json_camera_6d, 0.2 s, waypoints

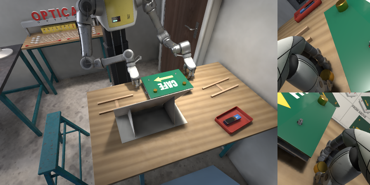R -16 -63 1184, 4 70 71, 29 68 -68, 19, tips 16 33 133, 25 69 135, 7 69 135, -11 44 68. L 394 -136 1232, 4 70 71, -45 -62 64, 20, tips 16 -32 134, 26 -68 136, 7 -68 135, -11 -43 70. Base. Camera 819, -4 -70 -71
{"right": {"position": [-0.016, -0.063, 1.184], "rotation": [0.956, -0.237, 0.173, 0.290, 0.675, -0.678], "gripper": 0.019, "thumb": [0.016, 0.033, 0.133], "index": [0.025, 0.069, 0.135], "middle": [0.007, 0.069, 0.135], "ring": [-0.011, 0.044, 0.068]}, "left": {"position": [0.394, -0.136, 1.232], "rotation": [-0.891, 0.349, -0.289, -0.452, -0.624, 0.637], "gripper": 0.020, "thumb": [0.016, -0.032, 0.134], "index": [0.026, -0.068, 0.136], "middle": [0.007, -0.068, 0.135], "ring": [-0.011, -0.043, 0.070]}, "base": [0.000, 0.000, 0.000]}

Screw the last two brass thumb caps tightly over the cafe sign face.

{"right": {"position": [-0.016, -0.070, 1.177], "rotation": [0.945, -0.260, 0.197, 0.323, 0.667, -0.671], "gripper": 0.004, "thumb": [0.017, 0.047, 0.129], "index": [0.025, 0.060, 0.132], "middle": [0.007, 0.061, 0.132], "ring": [-0.011, 0.044, 0.066]}, "left": {"position": [0.395, -0.139, 1.229], "rotation": [-0.891, 0.349, -0.289, -0.452, -0.624, 0.638], "gripper": 0.004, "thumb": [0.017, -0.049, 0.129], "index": [0.024, -0.061, 0.133], "middle": [0.007, -0.062, 0.133], "ring": [-0.011, -0.043, 0.067]}, "base": [0.000, 0.000, 0.000]}
